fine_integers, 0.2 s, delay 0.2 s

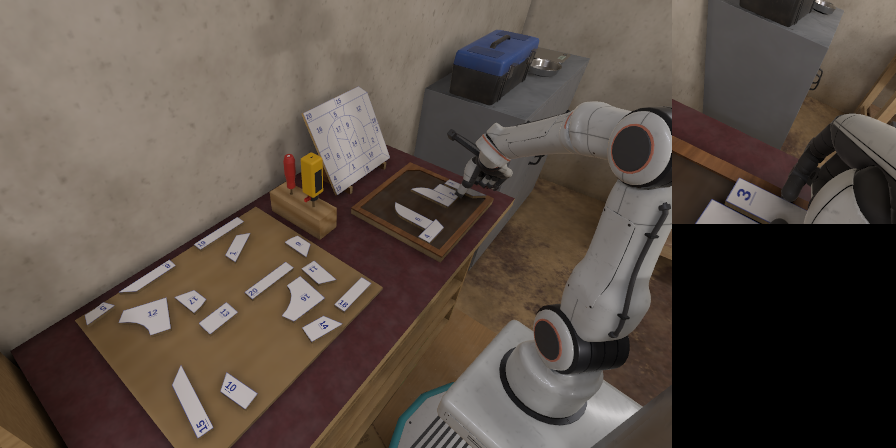R 507 -351 29, 25 7 -97, 13 -99 -4, 11, tips 25 44 155, 25 88 156, 9 64 89, -15 60 80, -31 60 72. Base. Camera 77 577 744, 54 -50 -67, -67 -74 1
50685,-35126,2857,-30557,-1951,-3999,1091,2464,4359,15510,2490,8761,15637,910,6398,8932,-1450,5997,7957,-3131,5986,7213,0,0,0

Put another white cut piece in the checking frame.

50647,-35059,2538,-30557,-1947,-4005,0,2464,5459,15010,2690,7761,15237,913,6403,8927,-1484,6033,7942,-3065,5983,7191,-2,1,1
